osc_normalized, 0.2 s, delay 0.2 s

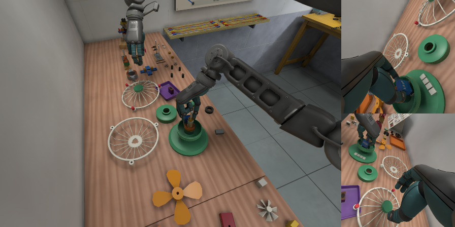R 481 -338 199, 0 0 -100, 43 90 0, 54, tips 15 12 125, 24 82 125, 6 81 125, -10 40 66. L 388 -28 108, 2 34 -94, -97 23 6, 13, tips 15 -26 124, 16 -64 125, 7 -45 62, -10 -42 56. Base. Camera 568 296 560, -21 -61 -76, -94 34 -1

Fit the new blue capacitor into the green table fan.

[0.000, 0.000, 0.000, 0.000, 0.000, 0.000, -0.13, 0.000, 0.000, 0.000, 0.000, 0.000, 0.000, 0.000, 0.000, 0.000, 0.000, 0.000, 0.000, -0.002, -0.002, -0.015, 0.000, 0.000, 0.000, 1.00, 0.000, 0.000, 0.000, 0.000, 0.000, 0.000, 0.000, 0.000, 0.000, 0.000, 0.000, 0.000, 0.000, 0.000, 0.000]
